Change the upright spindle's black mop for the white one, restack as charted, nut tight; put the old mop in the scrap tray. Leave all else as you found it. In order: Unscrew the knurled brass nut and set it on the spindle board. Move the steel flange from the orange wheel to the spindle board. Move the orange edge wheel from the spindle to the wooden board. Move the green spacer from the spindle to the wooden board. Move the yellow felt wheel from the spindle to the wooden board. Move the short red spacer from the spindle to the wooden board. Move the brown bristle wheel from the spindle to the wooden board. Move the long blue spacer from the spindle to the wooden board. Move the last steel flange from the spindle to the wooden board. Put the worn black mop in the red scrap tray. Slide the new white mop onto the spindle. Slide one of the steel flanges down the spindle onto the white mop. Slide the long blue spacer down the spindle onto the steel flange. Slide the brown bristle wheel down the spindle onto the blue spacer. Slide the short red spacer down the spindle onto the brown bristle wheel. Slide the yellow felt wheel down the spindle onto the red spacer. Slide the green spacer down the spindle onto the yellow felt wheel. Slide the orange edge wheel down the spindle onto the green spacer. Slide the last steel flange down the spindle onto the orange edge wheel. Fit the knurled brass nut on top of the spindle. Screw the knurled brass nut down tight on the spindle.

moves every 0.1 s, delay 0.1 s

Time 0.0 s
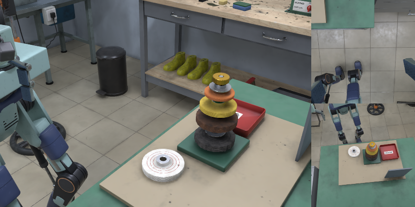C532 R422598395499600500459500409138e390492468

hold
B501501499
B503505497
B506510494
B509515491
B512520488
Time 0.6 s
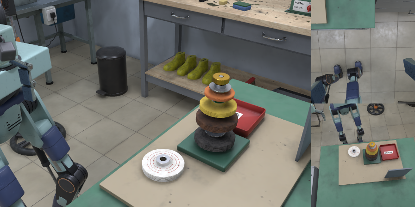C532 R423598396500600500458500409138e391492469

B515524485
B517528483
B519531481
B520533479
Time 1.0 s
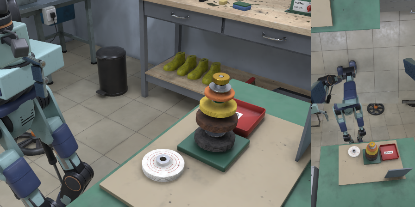C532 R428598400500600500454500411138e400492475

B522534478
B522535478
B523537477
B522536477
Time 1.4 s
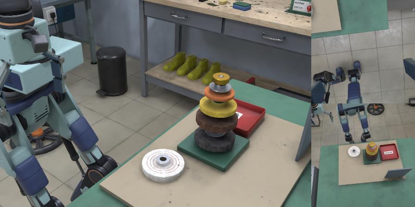C532 R436598406500600500448500414138e413492482

B522535478
B521533479
B519531480
B517528482
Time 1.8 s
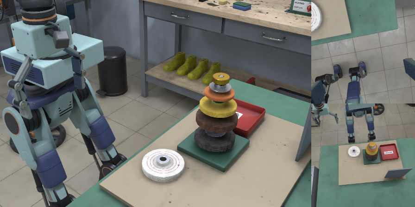C532 R445598411500600500443500418138e427492489

B515525485
B513521487
B510517490
B508512493
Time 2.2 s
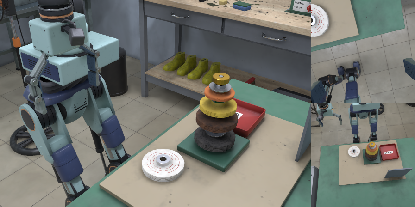C532 R452598415499600500439500421138e438492494

B505507496
hold
hold
hold
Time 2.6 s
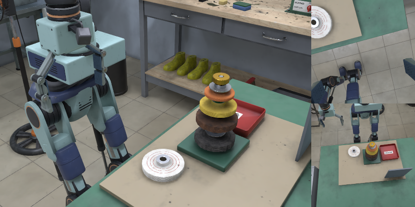C532 R454598416499600500438500422138e441492495

hold
hold
R500502500
R500508500e500508500
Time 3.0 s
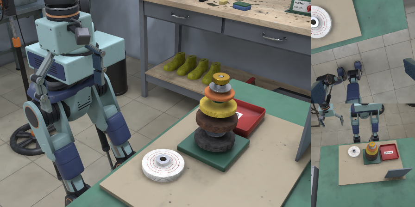C532 R454598416499600500438500422138e441492495

R500516500e500517501
R500522500e500522500
R500526500e500522499
R500525500e500521499
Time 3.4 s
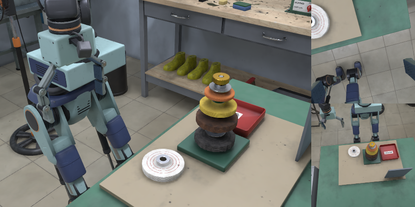C532 R454606416500600500438500422138e441498495

R500522500e500521500
R500521500e500521500
R500520500e500521500
R500520500e500520501
